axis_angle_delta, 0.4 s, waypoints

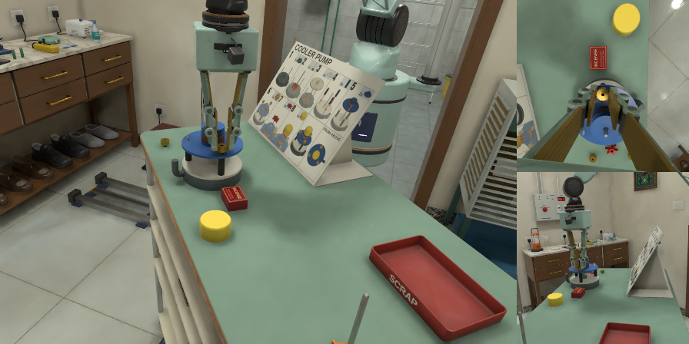R 807 -250 132, 0 0 -100, 54 -84 0, 23. Camera 1507 66 499, -82 -26 -50, -35 93 8

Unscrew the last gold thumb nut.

rotation: 0.00 0.00 1.00 34.8; gripper: 3.4
